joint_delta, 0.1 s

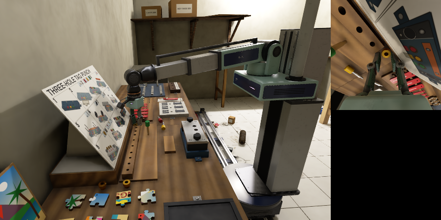R joints -17 84 143 143 0 -84 -39, 762 216 36, 0 0 -100, 83 -56 0, 26. Torso joints 687. Base. Camera 648 1079 443, -3 -93 -37, -100 5 -3

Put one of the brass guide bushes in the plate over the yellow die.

R500500501501500497499490 B500500500
